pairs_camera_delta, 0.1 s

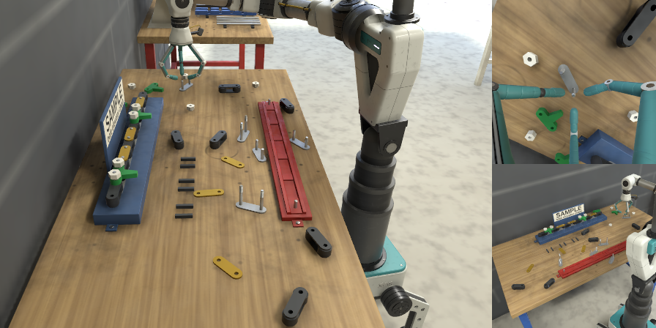R -224 -288 1648, -3 85 53, 18 53 -83, 39, tips 0 -24 168, 23 13 168, -23 13 168. Base. Camera 666, 3 -85 -53

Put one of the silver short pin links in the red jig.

grip=-12 thumb thumb_x=+0 thumb_y=+6 thumb_z=-1 index index_x=-6 index_y=-4 index_z=-2 middle middle_x=+5 middle_y=-3 middle_z=-1
